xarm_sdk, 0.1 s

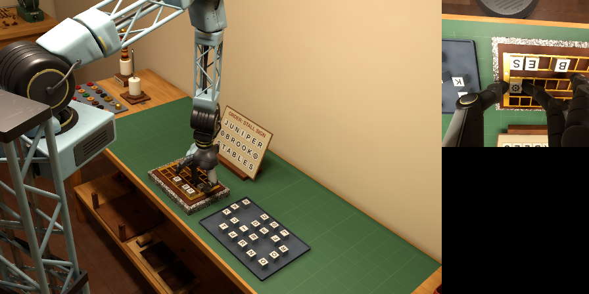R 565 -164 67, 2 2 -100, 41 91 2, 27, tips 0 -26 176, 30 111 167, 0 24 178, -30 114 166. Camera -579 -743 1094, 76 34 -56, 44 -90 5
arm.set_servo_cartesian([564.5, -163.7, 66.5, 178.7, 0.4, 155.5])
arm.set_gripper_position(149)
arm.move_thumb(0.0, -25.8, 175.8)
arm.move_index(30.3, 111.3, 167.1)
arm.move_middle(0.0, 24.2, 178.3)
arm.move_ring(-30.3, 113.9, 166.0)

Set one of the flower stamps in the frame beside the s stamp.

arm.set_servo_cartesian([564.8, -163.5, 66.5, 178.6, 0.4, 155.5])
arm.set_gripper_position(164)
arm.move_thumb(0.0, -27.1, 176.2)
arm.move_index(30.3, 118.3, 162.6)
arm.move_middle(0.0, 24.4, 178.1)
arm.move_ring(-30.3, 119.4, 161.5)
